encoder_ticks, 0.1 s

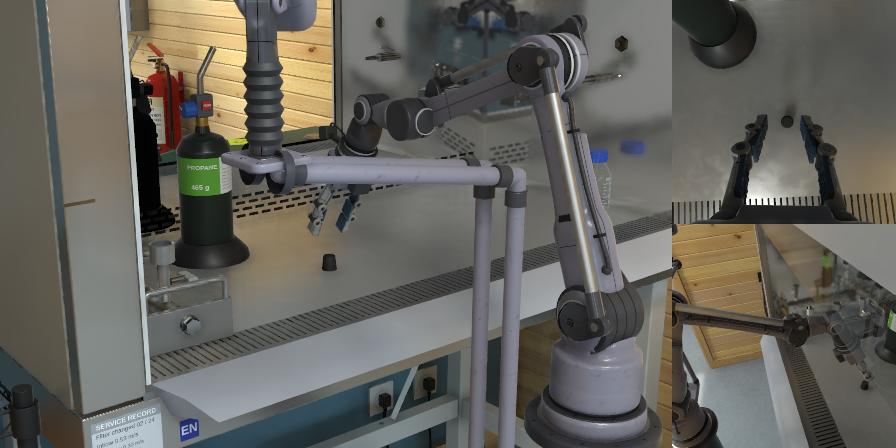R joints 4 20 111 2 61 2, 586 -28 86, 48 1 -88, -9 -99 -6, 44. Camera -701 937 548, 76 -58 -28, -61 -79 -1
2089,2271,3316,2075,2745,2069,44

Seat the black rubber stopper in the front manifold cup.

2084,2270,3337,2054,2731,2048,44
